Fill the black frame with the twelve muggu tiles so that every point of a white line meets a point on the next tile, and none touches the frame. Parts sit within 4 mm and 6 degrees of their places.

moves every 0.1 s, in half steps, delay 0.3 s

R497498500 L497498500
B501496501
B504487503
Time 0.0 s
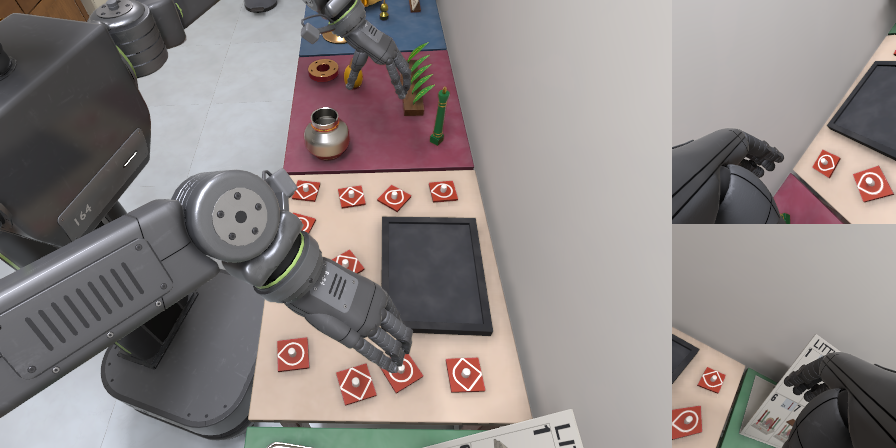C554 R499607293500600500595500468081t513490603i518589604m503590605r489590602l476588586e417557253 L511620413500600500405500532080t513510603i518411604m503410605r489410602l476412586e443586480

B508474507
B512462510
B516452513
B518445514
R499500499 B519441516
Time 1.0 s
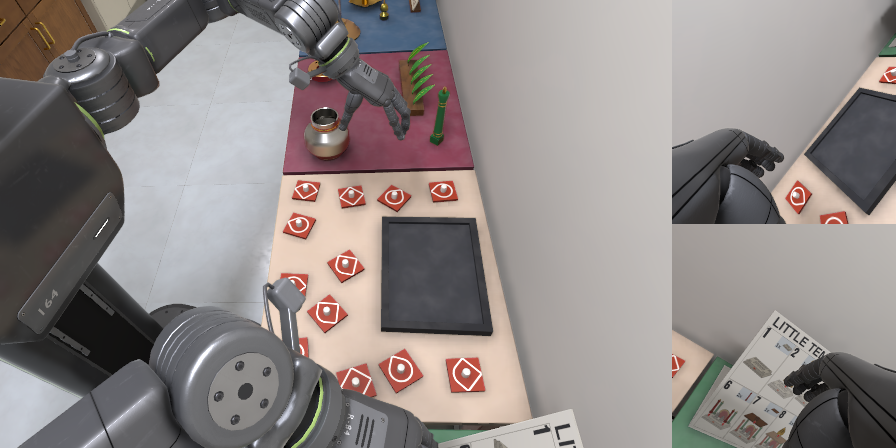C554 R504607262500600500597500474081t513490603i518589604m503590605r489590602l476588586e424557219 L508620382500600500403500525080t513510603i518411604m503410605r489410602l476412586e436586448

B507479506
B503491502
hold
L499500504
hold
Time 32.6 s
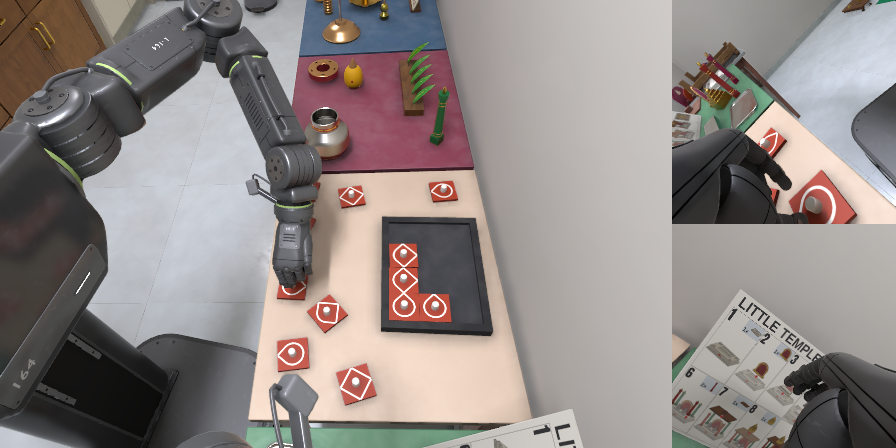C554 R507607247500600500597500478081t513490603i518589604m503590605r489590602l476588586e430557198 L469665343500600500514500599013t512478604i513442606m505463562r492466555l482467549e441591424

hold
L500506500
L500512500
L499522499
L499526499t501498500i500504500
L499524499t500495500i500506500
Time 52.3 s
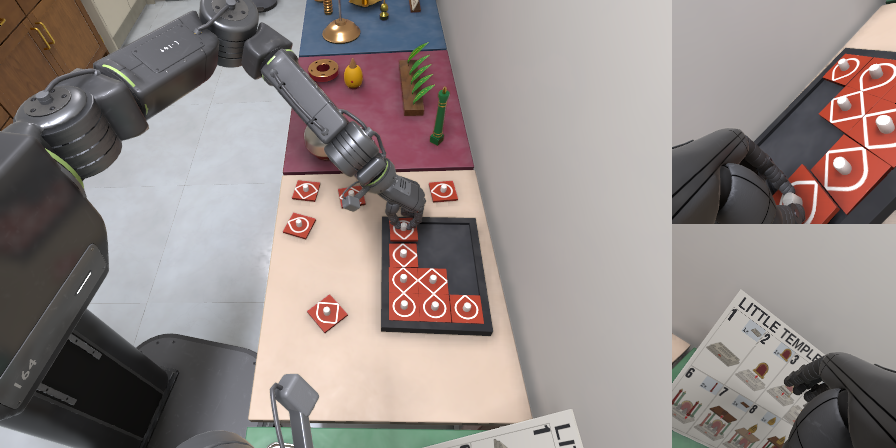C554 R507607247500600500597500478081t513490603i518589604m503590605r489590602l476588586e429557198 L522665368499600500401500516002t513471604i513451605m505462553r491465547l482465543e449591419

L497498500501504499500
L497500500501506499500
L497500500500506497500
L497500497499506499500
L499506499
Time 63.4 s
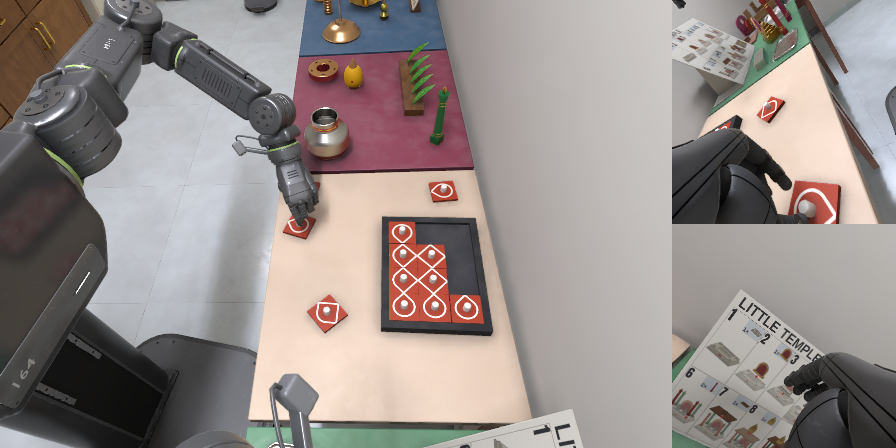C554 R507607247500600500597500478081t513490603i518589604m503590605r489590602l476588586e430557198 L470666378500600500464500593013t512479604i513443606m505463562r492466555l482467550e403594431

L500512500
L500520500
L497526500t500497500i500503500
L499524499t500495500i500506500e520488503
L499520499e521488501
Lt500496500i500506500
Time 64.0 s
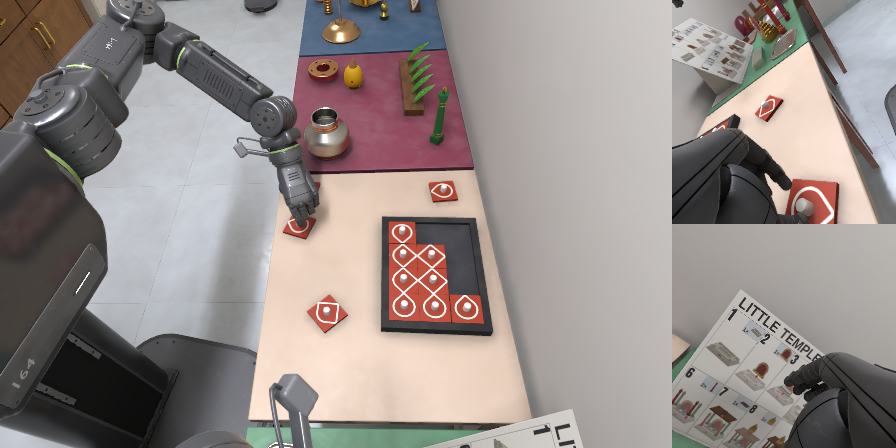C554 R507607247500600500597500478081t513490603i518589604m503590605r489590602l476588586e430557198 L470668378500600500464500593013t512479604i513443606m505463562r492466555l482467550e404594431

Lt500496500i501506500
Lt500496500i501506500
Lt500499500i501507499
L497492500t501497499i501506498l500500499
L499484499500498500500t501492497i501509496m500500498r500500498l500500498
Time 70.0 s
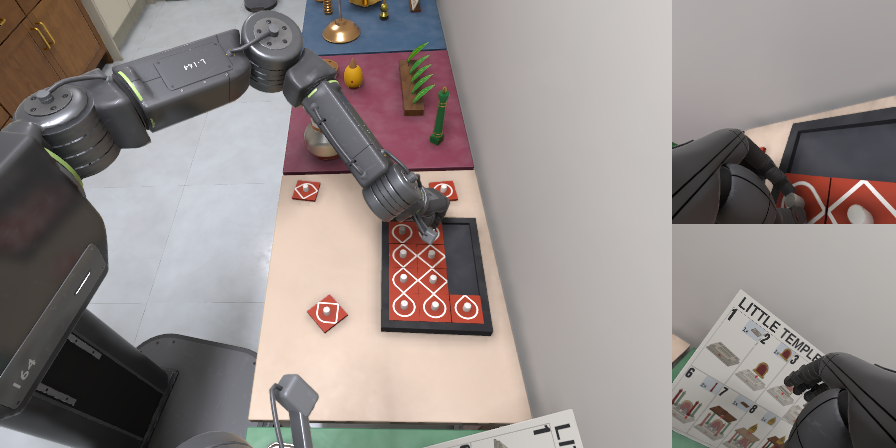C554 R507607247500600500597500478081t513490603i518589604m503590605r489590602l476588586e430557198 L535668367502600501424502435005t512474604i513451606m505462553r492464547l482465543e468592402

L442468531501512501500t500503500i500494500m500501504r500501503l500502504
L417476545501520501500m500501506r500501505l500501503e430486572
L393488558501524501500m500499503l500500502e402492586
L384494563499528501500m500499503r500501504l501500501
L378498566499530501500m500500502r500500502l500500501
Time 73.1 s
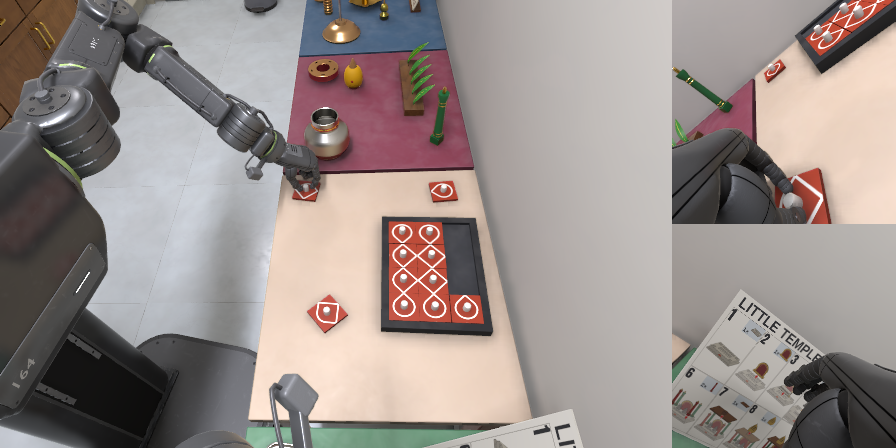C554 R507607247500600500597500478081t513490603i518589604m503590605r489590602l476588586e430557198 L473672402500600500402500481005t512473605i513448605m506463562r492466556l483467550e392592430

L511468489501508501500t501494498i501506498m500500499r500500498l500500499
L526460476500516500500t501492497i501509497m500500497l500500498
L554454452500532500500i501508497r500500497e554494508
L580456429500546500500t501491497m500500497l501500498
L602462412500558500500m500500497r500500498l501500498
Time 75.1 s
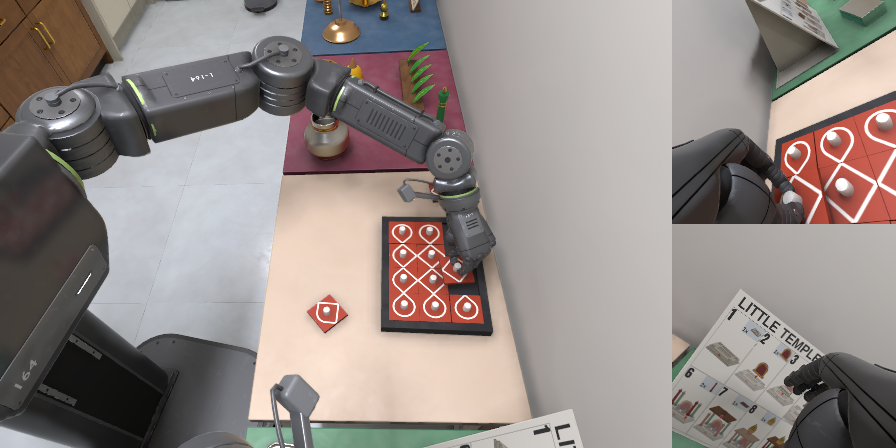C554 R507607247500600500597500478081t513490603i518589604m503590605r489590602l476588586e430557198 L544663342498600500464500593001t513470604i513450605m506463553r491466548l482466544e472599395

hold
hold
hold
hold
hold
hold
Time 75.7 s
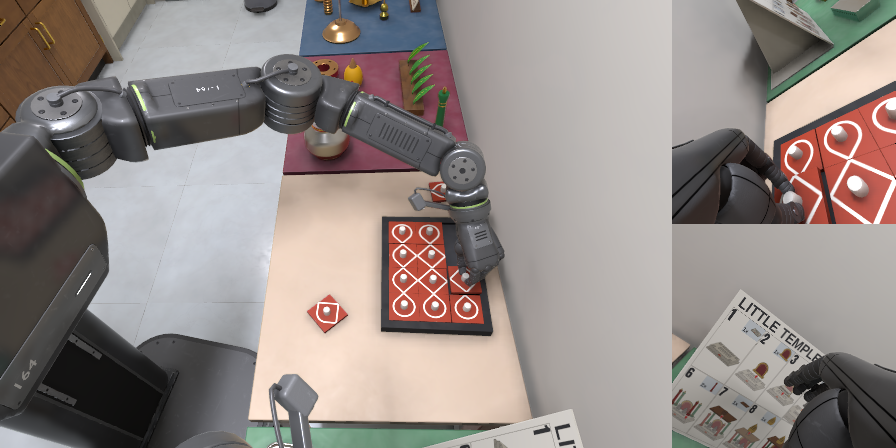C554 R507607247500600500597500478081t513490603i518589604m503590605r489590602l476588586e429557198 L546666340499600500468500595001t512470604i513450605m506463553r492465547l482465543e475602388

L499496501
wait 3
L496498501497502500500
L494500503494506500500
L494500503494506500500
L496500501496506501500
hold
L497498500
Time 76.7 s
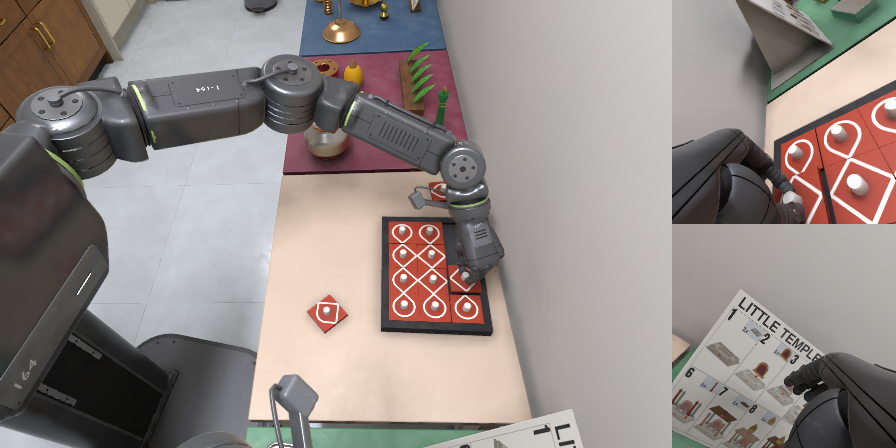C554 R507607247500600500597500478081t513490603i518589604m503590605r489590602l476588586e429557198 L546666340499600499469501595001t512470604i513450605m506463553r492465547l482465543e475603388

L497502500
L497506500
L497508497
L497506494
L497504494
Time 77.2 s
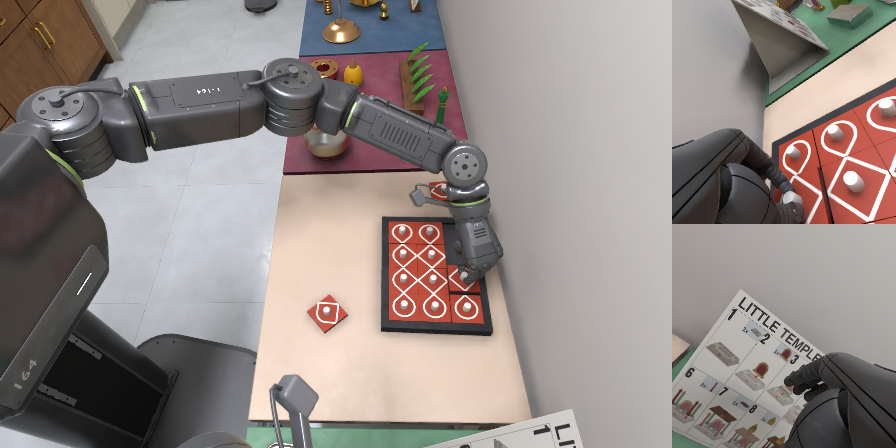C554 R507607247500600500597500478081t513490603i518589604m503590605r489590602l476588586e429557198 L546666341499600497472503596001t512470604i513450605m506463553r492465547l482465543e475604388

L497504497
hold
hold
hold
Lt501494498i501507498r500499500
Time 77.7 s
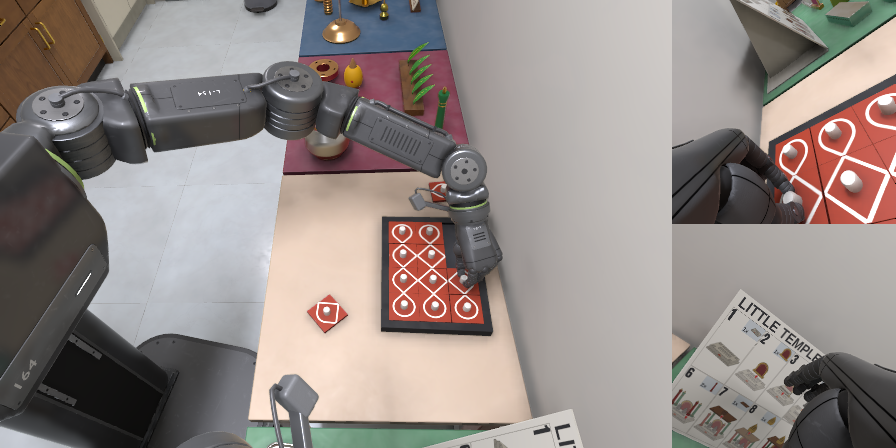C554 R507607247500600500597500478081t513490603i518589604m503590605r489590602l476588586e429557198 L546668340499600497472503596001t512470604i513450605m506463553r492465547l482465543e475604387

L499496499t500498499i500502499
Lt500501500i500499500r500501500
L499494499t500501500r500501500
L497488500t500502500i500498500
L494478500t500502500i500498500
L482468496501506499500t500506500i499495500m500500501r500500501l500500501
L463464492501516499500t500506500m500501504l501502502e492474526
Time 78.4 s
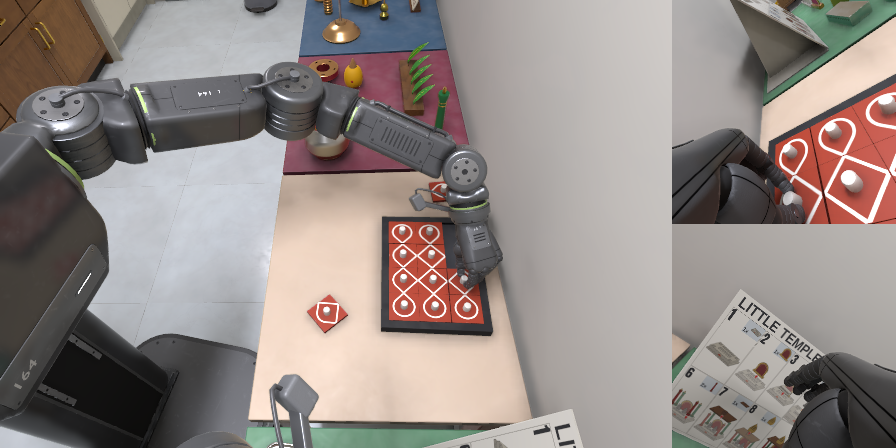C554 R507607247500600500597500478081t513490603i518589604m503590605r489590602l476588586e429557198 L546668340499600497472503596003t512472605i513448605m506463553r492465547l482465543e475605387

L432466487501530499500i500497500r500501505l500502504
L401474482500544500500m499501506r500501504l500501503
L374486478500556500500
L358492474500564500500m500500504r500500502l500500501e468494547
L351498473501566499500l500500501e474492539
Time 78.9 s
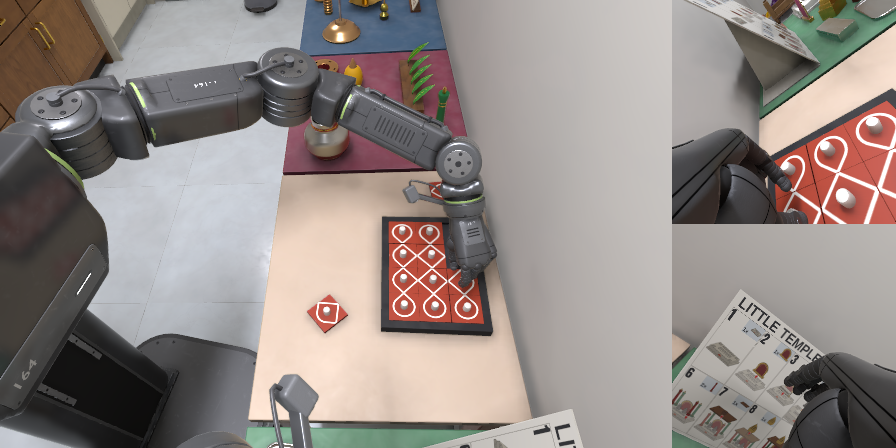C554 R507607247500600500597500478081t513490603i518589604m503590605r489590602l476588586e429557198 L541662339499600498480502598012t512478605i512443605m506464556r492466549l482467545e473600392

L350498471503568500500r500500502e479490530
L351500473501566501500m500499501r500500502l501500503
L358504474501564501500r500500502
L377512478501556501500l500500501
L402522483501546501500l500500501
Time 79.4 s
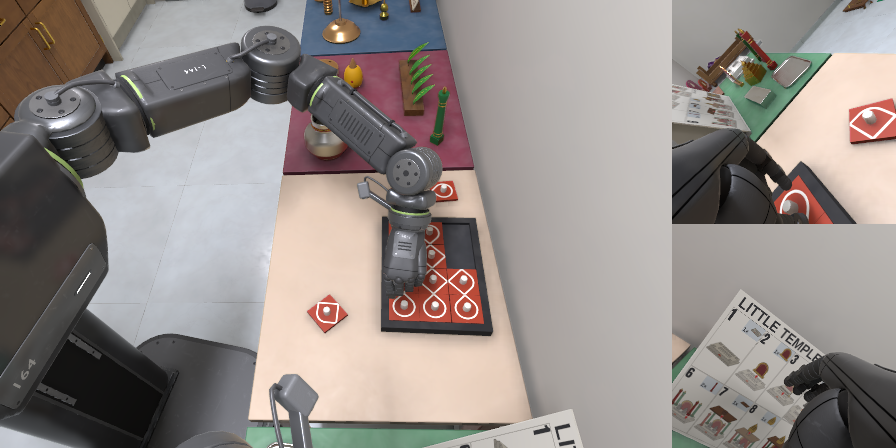C554 R507607247500600500597500478081t513490603i518589604m503590605r489590602l476588586e430557198 L511660333501600499525501597012t512479604i513443605m506464561r492466553l481467548e466598403

L435526490500530503500
L463524492500516503500
L484514496
hold
hold
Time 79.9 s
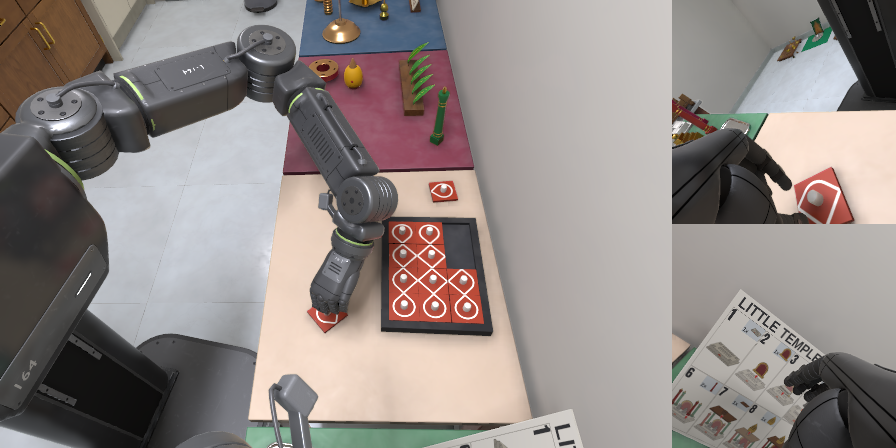C554 R507607247500600500597500478081t513490603i518589604m503590605r489590602l476588586e429557198 L488663329501600500559499581013t512479605i513443605m506463562r492466555l482467550e464599405

hold
L497506500
L497512500
L497522500
L497526500501502499500t501497500i500503500
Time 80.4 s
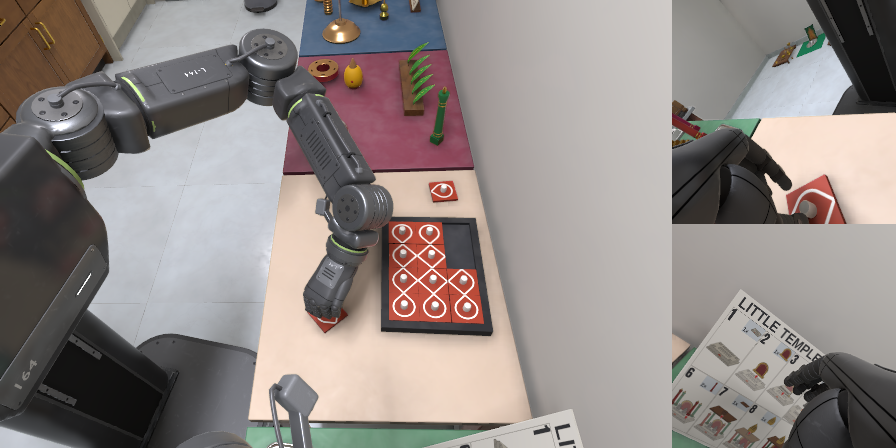C554 R507607247500600500597500478081t513490603i518589604m503590605r489590602l476588586e429557198 L485666328500600500562500578013t512479605i513443605m506463562r492466555l482467550e464600404

L497524500t500495500i500505500e506504491
L500520500t500495500i500505500
L500510500499500499500t500495500i500506500
Lt500496500i500506500
L497500500t500495500i501506500
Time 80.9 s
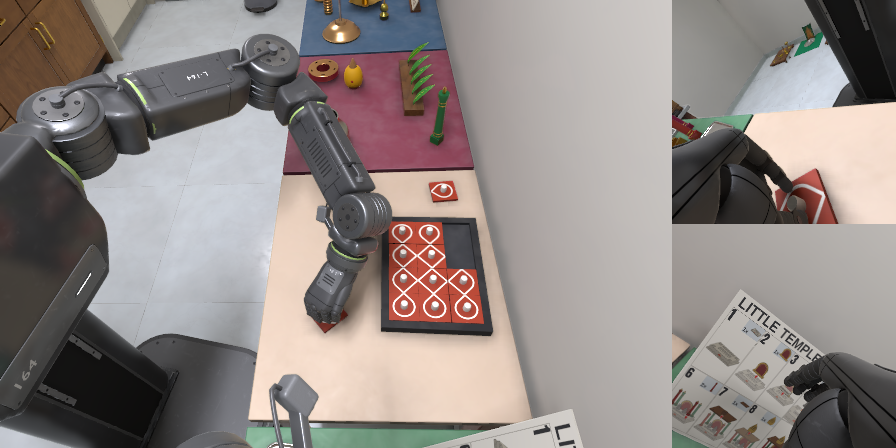C554 R507607247500600500597500478081t513490603i518589604m503590605r489590602l476588586e429557198 L485671328500600501563499578008t513475605i513446606m505463562r492466555l482467550e465602403

L497498500t500501500i501507500
L497492500t500496498i501505498l500500499
L500484500500498500500t501491497i501509497m500500498r500500498l500500498
L506470503500492500500t501487496i501508496m500500497l501500498
L514460505500484500500r500500497l501500498
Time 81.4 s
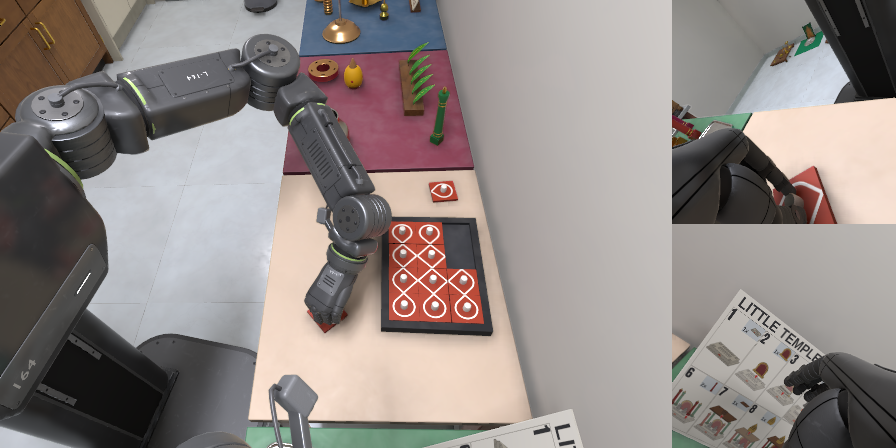C554 R507607247500600500597500478081t513490603i518589604m503590605r489590602l476588586e430557198 L485671328500600500563500578003t512474605i513452607m505463562r492466555l482467550e465602403

L527454512500468500500i501509497m500500497l501500498
L541456518500452500500t502490498i502510497r500500498
L554462522500440500500m500500497r500500498l500500498
L560472525500432500500e479480524
L564482526500428500500t501490497m500500497r500500498l500500498
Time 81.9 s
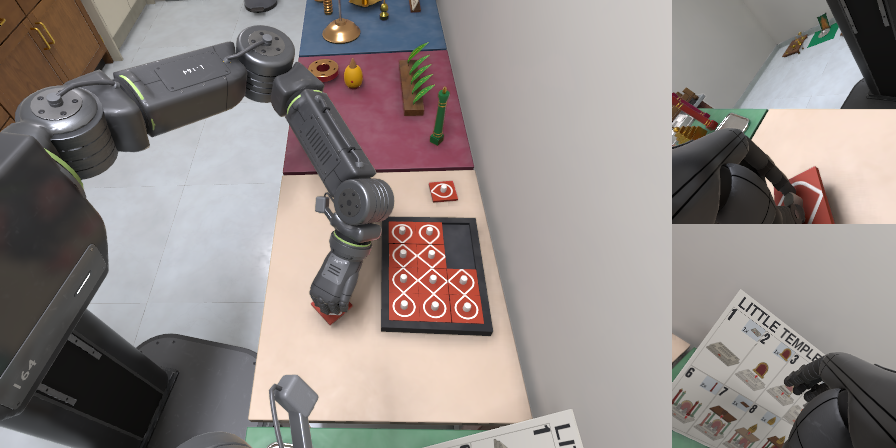C554 R507607247500600500597500478081t513490603i518589604m503590605r489590602l476588586e430557198 L488664329500600500552500585001t512471604i513451606m506463558r492466552l483467547e463600406

L564492526500428500500
L564496526500428497500m500500498r500500498l500499498
L564498526500428497500
L564498526500426497500t502491497m500499498r500499498
L563498524499426499500
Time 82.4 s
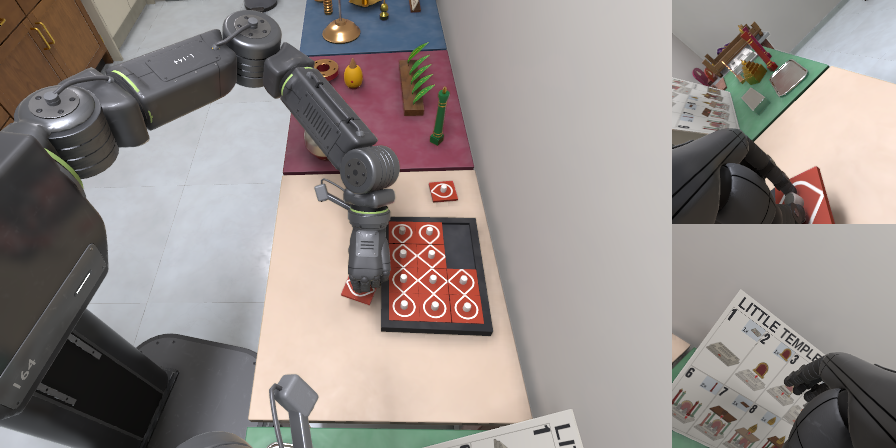C554 R507607247500600500597500478081t513490603i518589604m503590605r489590602l476588586e430557198 L502660335499600500503500600001t512471605i514452606m506463555r492467550l482467545e459596411

L563498524500428500500e506486497
L563498524501428499500e510488493
L565498524501428499500r499499499l500499499
L565498524500428497500
L565498524500428497500
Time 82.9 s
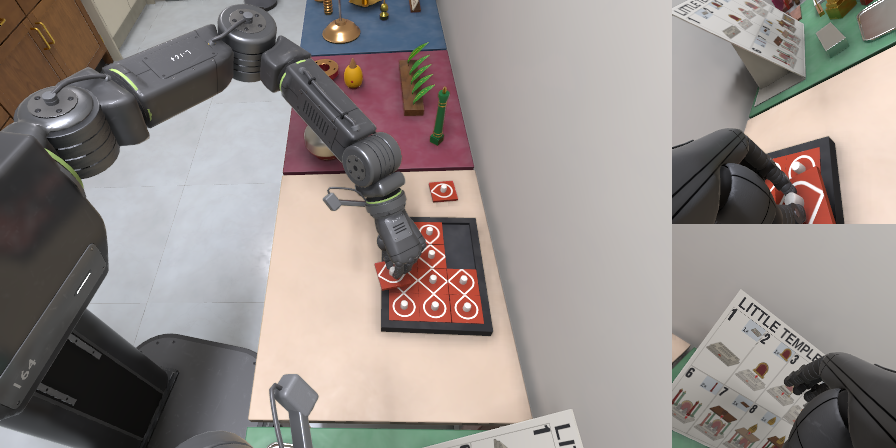C554 R507607247500600500597500478081t513490603i518589604m503590605r489590602l476588586e430557198 L515660340499600500454500589002t513472605i514452606m506462552r492466548l482466544e457594413

L564498526501426499500
L564498526501426499500
L565500524501426499500
L564500523503428497500
L561504523503430497500
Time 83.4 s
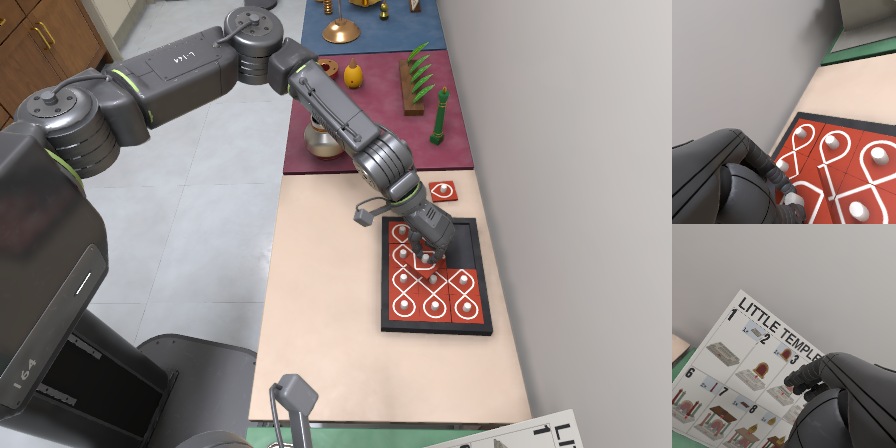C554 R507607247500600500597500478081t513490603i518589604m503590605r489590602l476588586e430557198 L530660346499600500414500551002t513472605i514452606m506462552r491465547l482465543e460594410

L551512519501440499500e535510456
L540522516501452499500
L526526511501468499500
L511526505
L503516500501494499500
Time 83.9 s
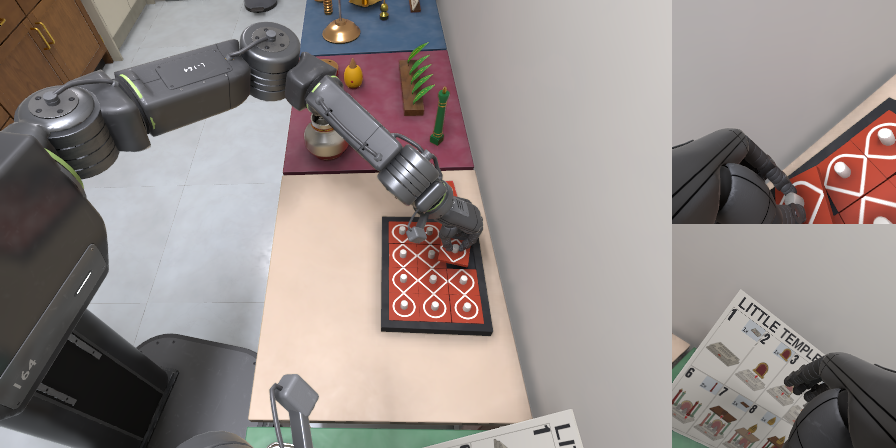C554 R507607247500600500597500478081t513490603i518589604m503590605r489590602l476588586e430557198 L545661352500600499400499496002t513472605i514452606m506462552r491465547l482465543e467597403

hold
hold
hold
hold
hold
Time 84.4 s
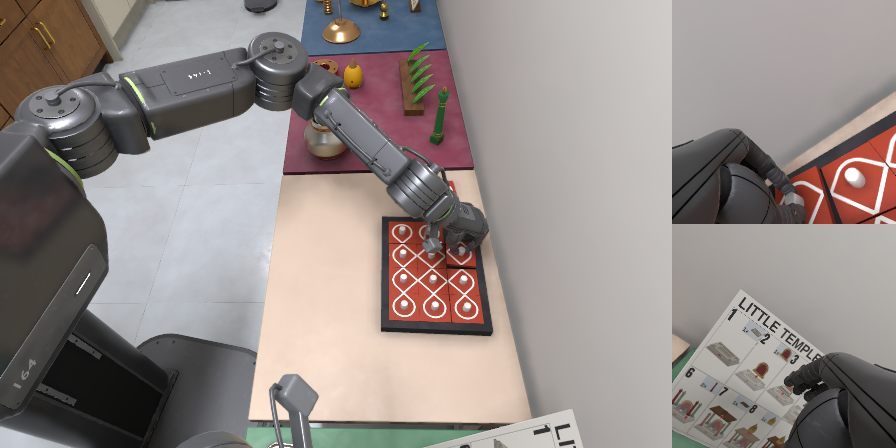C554 R507607247500600500597500478081t513490603i518589604m503590605r489590602l476588586e430557198 L547665353500600500401500486002t513472605i514452606m506462552r491465547l482465543e469599398

hold
L499498499
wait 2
L497500500501494499500
L497500500503490497500
L497500500504490496500
L497498500503492497500
L497500500
L499502501t503490497r500499500
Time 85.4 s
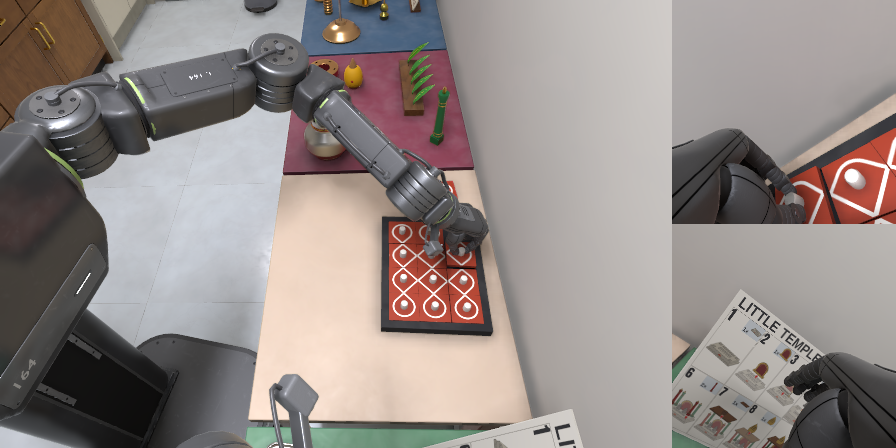C554 R507607247500600500597500478081t513490603i518589604m503590605r489590602l476588586e430557198 L547666353501600501402501482002t513472605i514452606m506462552r491465547l482465543e470599398

L499506501
L497508500
L497508497
L497508494
L497506494
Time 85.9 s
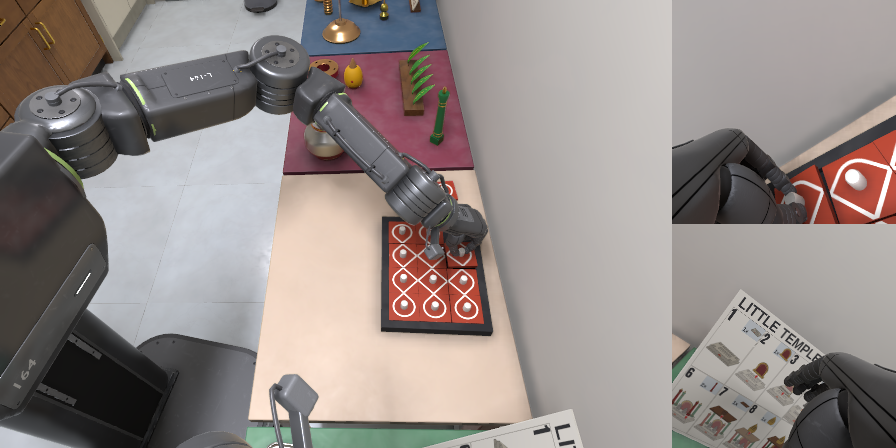C554 R507607247500600500597500478081t513490603i518589604m503590605r489590602l476588586e430557198 L547667353502600502402502480002t514472605i514452606m506462552r491464547l482465543e470600397

L499504496
hold
hold
hold
L499498499t501495499i500505498
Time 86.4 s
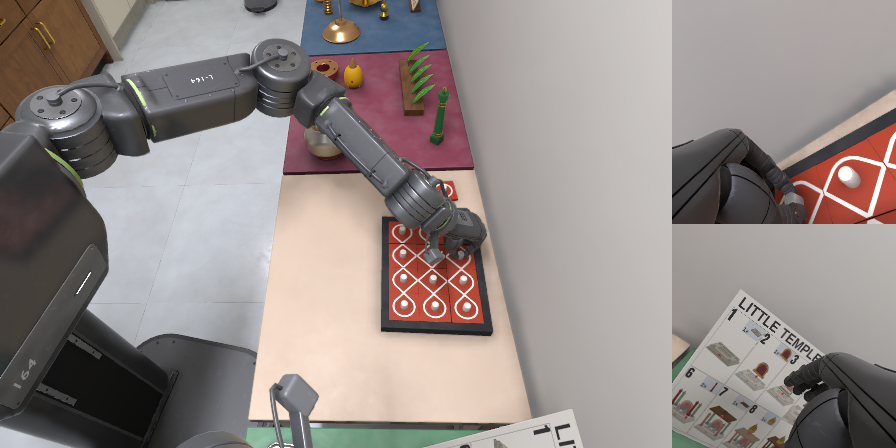C554 R507607247500600500597500478081t513490603i518589604m503590605r489590602l476588586e430557198 L547668353502600502402502479002t513471605i514452606m506462552r491464547l482465543e470601397

Lt501500500i500501500
L499496499t500501500i500499500
Lt500502500i500498500
L497488500t500502500i500498500
L497478503t501503500i500497500
L497468514500506500500t500506500i499492500m500501504r500500502l500501503
L498464531500514500500t500504500i499494499m500500504r500501503
L498468559500528500500m500501506r500502506l501502505
L499476588499540501500m500500504l500500503e460476556
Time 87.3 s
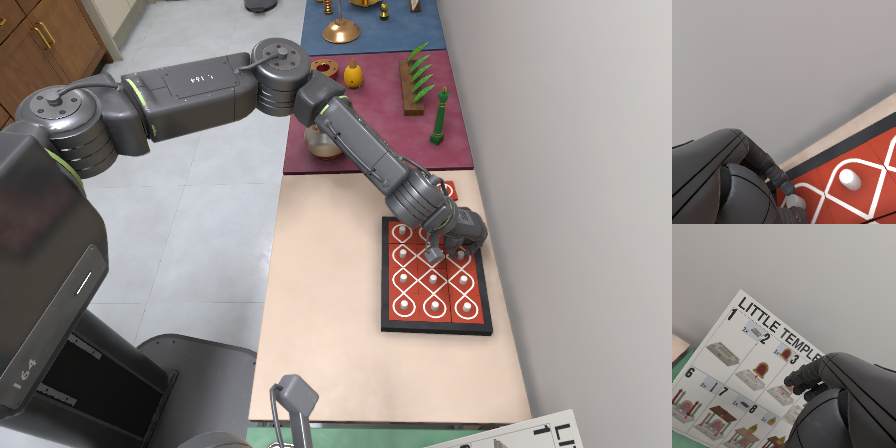C554 R507607247500600500597500478081t513490603i518589604m503590605r489590602l476588586e430557198 L547667352502600502402502480006t513474605i514449606m506462552r491464547l482465543e470600397

L498486612499552504500m500499503r500500503l500500502
L496494625499558504500m500500502r500500502l500500501
L496498630499560501500r500500502l500500501
L499502627500560500500m500500501
L500510609499552499500m500500502l500500501
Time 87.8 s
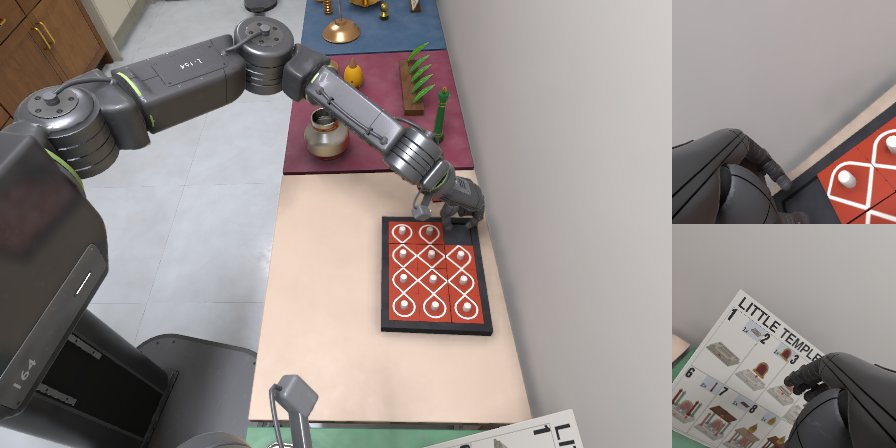C554 R507607247500600500597500478081t513490603i518589604m503590605r489590602l476588586e430557198 L547661367501600501400501502013t513479605i513442605m506463559r492466553l482466548e463595407

L500518583499542499500r500500501
L497522552499528499500
L496520527500516500500
L496512510
L497506503
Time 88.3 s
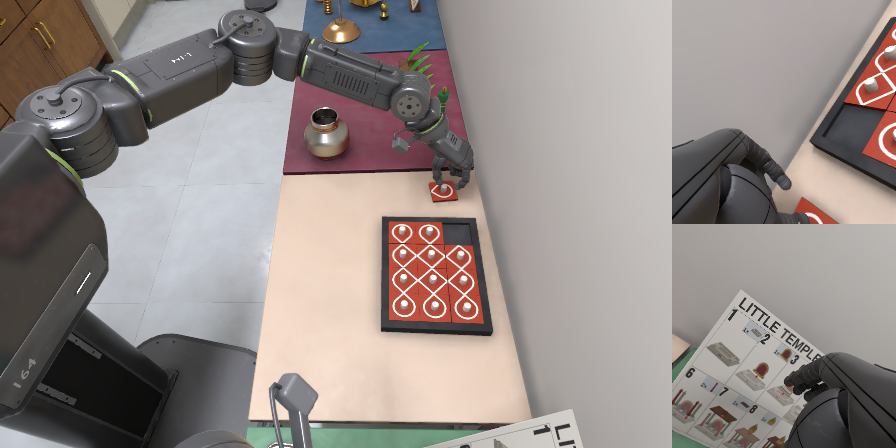C554 R507607247500600500597500478081t513490603i518589604m503590605r489590602l476588586e430557198 L547663392500600500409500542013t513479605i513442605m506463562r492466555l481466549e456597413

hold
hold
hold
L497504497
L497510497
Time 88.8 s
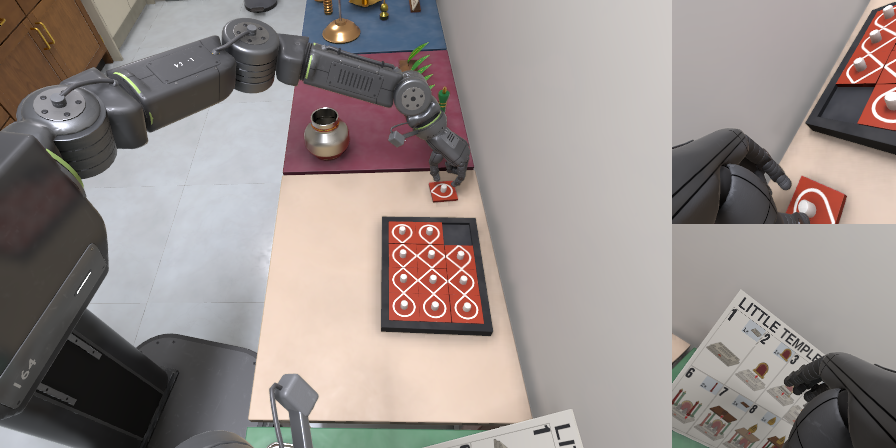C554 R507607247500600500597500478081t513490603i518589604m503590605r489590602l476588586e430557198 L547666396500600500412500548013t513479605i513442605m506463562r492466556l481467549e457599412

L497518497
L497522500t500496500i500503500l501501501
L497522500t500494500i500505500
L499516499
L499510499t499494500i500505500
Lt499495500i500505500
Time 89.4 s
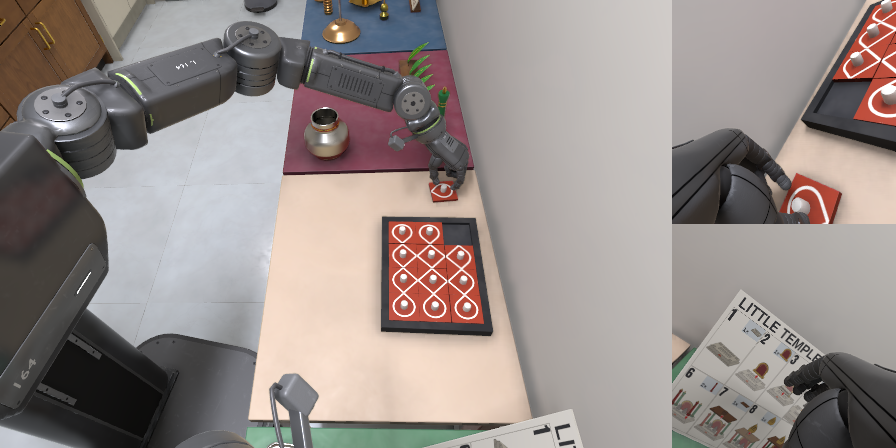C554 R507607247500600500597500478081t513490603i518589604m503590605r489590602l476588586e430557198 L547669396500600500412500548012t513478605i513443605m506463562r492466556l482467550e457601412

Lt500494500i501505500
L497498497t500497499i500502499
L497490497t501493498i501506498m500501499r500500499l500500499
L497482497t501490496i501510496m500500497r500500497l500500498
L497468494500494500500t501492497i501508497l501500498
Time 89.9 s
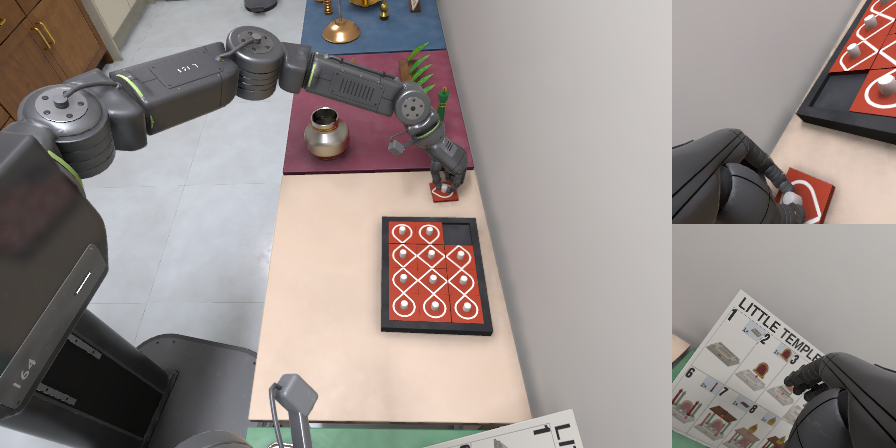C554 R507607247500600500597500478081t513490603i518589604m503590605r489590602l476588586e430557198 L547671396500600500412500548003t513471605i513449606m506463562r492466556l482467550e458602411

L498458487500484500500t500496498i501505498m500500497l501500498
L498452476500468500500m500500497r500500498l500500498e493458513
L498454465500454500500i501504499e495460511
L499462455500442500500t501494498i501505499r500499498l500499499e503462503
L501472450500434500500t501493498l500499499e513476493
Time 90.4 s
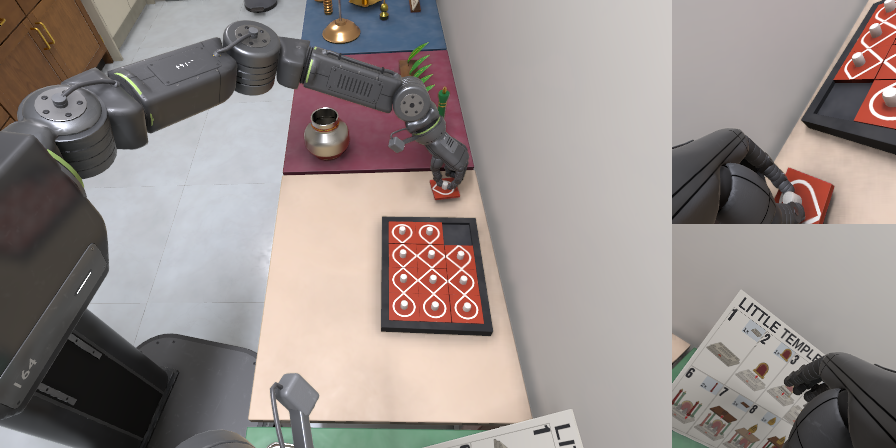C554 R507607247500600500597500478081t513490603i518589604m503590605r489590602l476588586e430557198 L547667395500600500411500545001t513470604i513450605m506463559r492466553l483467548e456600412

L502480446501430499500t501492498i501507498m500500499r500499498l500499499e522488483
L503490448500428497500i501508498m500500498l500499498
L502494449500428497500t501491498i501509497r500500498
L502496449500428497500m500500498r500499498l500499498
L501496448501428499500t501491497m500500498
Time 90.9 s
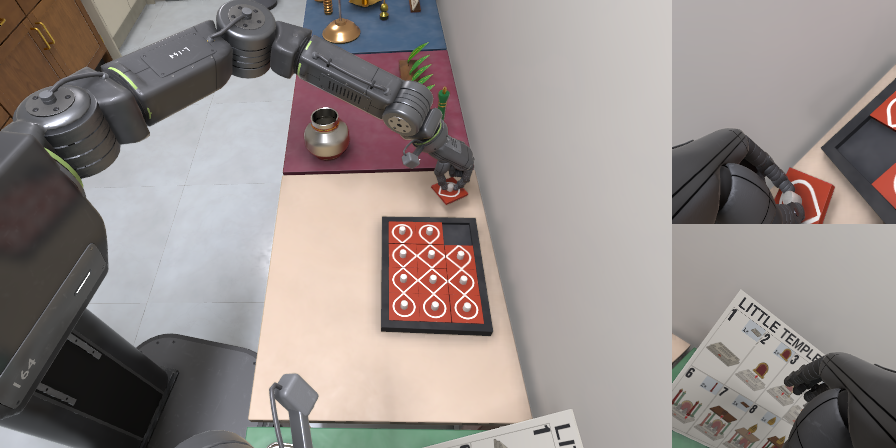C554 R507607247500600500597500478081t513490603i518589604m503590605r489590602l476588586e430557198 L547660386499600500400499504001t513470604i514449605m506463557r492465551l482466546e457592413

L501498448500430500500r500499498
L501500448500430500500
L501504450500434500500e551500427
L498514456500442500500e551496424
L498522465501454499500e541494431
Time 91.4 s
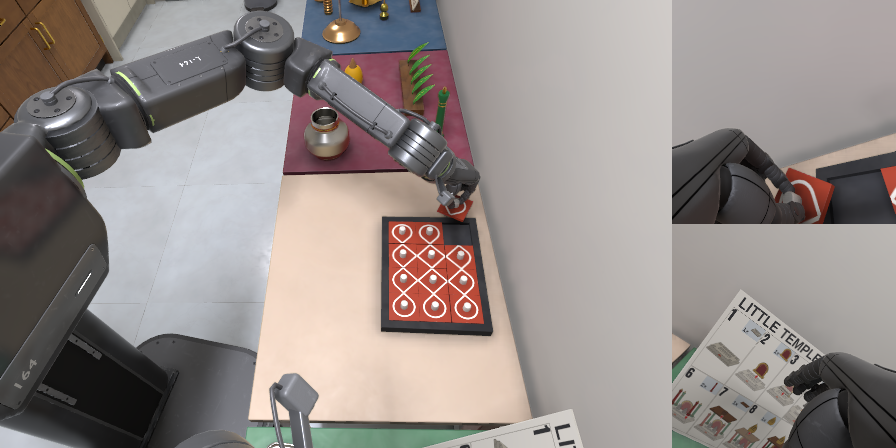C554 R507607247500600500597500478081t513490603i518589604m503590605r489590602l476588586e430557198 L548660375500600500412500452001t513470604i513450605m506463554r492464548l482465544e466594404

L500526477501470499500e529500447
L500522489500484500500t501493498i501507498e516500466
L499514496t501495499i501504499r500500501
L497506500500498500500t501496499m500500502r500500502l501501501
L497500500r500501502l501501502
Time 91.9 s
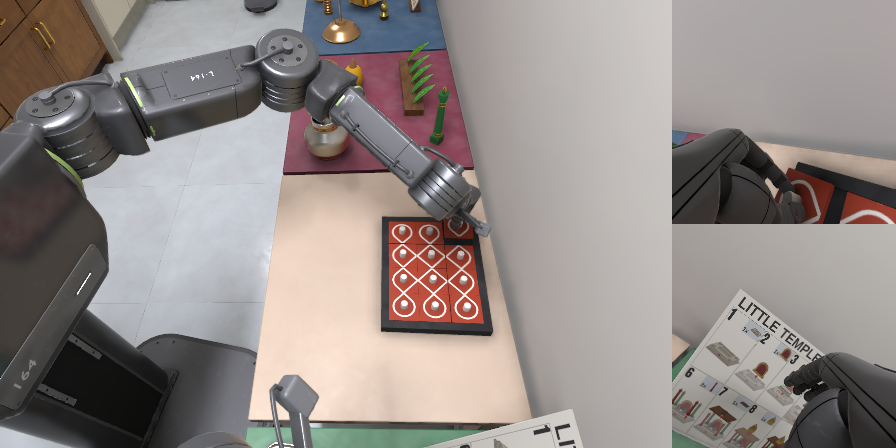C554 R507607247500600500597500478081t513490603i518589604m503590605r489590602l476588586e430557198 L548664366500600500439500421001t513470604i513450605m506463553r492464547l482465543e475594390

Li500504499m499500503r500501502
hold
hold
L499498499500502500500
Le503492494
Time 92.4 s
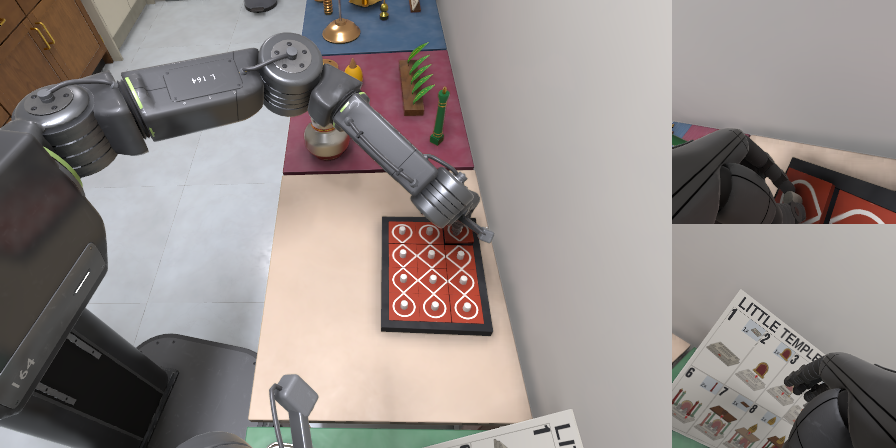C554 R507607247500600500597500478081t513490603i518589604m503590605r489590602l476588586e430557198 L548666366500600500441500419002t513471605i514449605m506463555r492465549l482466545e476594388

L497500497501504499500
hold
L496506499e506496491
L497510500
L497510500
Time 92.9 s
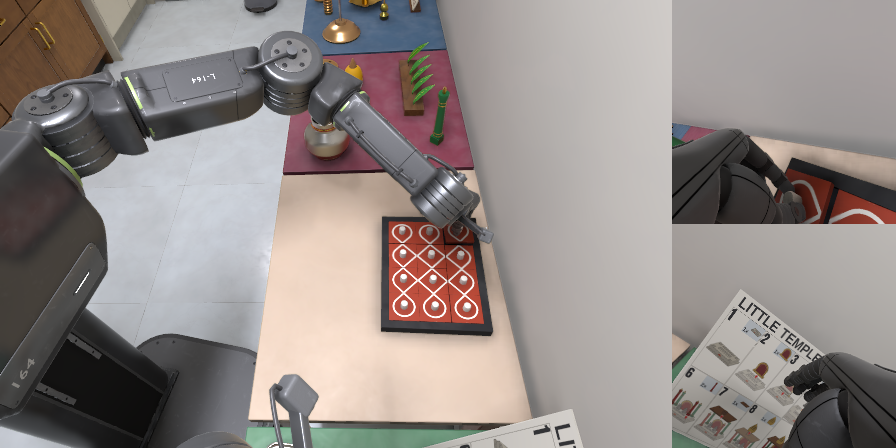C554 R507607247500600500597500478081t513490603i518589604m503590605r489590602l476588586e430557198 L548666366500600500440500420002t513470605i513449606m505463557r492465550l482466545e476593388

L499506499
L497504500
L497502500
hold
hold
